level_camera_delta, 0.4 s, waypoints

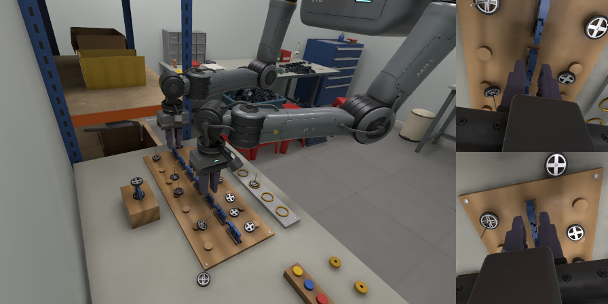R -150 431 706, 0 100 0, 85 0 53, 20. L -14 431 489, 0 100 0, 85 0 53, 20. Base. Camera 481, 5 53 84, 100 -9 0

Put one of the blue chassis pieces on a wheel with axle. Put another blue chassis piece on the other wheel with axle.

R500517500500500500500 L500518500499500501500 B500500500
